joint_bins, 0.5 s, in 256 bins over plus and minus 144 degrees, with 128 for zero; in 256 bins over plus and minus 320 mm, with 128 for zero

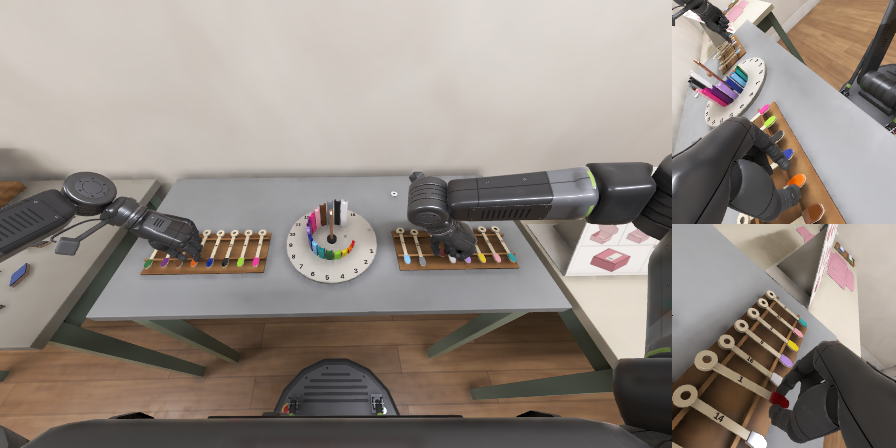R joints 100 43 -115 117 74 -105 161, 392 -269 908, 0 0 -100, 6 -100 0, 2, tips 15 34 124, 16 59 125, 7 44 65, -9 41 58, -20 37 55. L joints 72 76 -81 92 122 -74 -86, 381 370 898, 0 0 -100, 7 100 0, 9, tips 15 -30 124, 15 -64 125, 6 -44 74, -10 -40 66, -21 -39 60. Torso joints 303. Base. Head 0 49. Camera 86 1 1389, 63 0 -77, 0 -100 0

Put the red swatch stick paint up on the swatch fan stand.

141 124 131 135 129 133 105 0 128 128 128 128 128 128 128 128 128 128 128 128 128 128 128 128 128 128 128 128 128 128 24 128 128 128 128 128 128 128 128 128 128 128 128 128 128 128 127 128 128 128 128 128
